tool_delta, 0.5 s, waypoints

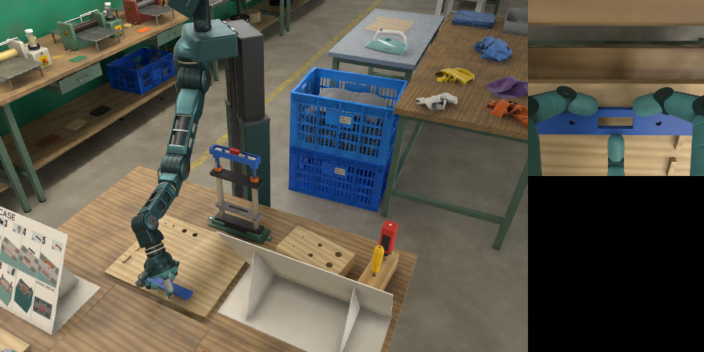R -343 1132 945, 0 100 0, -54 0 84, 43, tips 0 -29 136, 24 14 136, -29 17 137. Base. Camera 1166, -1 59 81, 100 2 0

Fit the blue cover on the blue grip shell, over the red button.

R481523454500500500485t500502499i497497498m507496497 B500500500
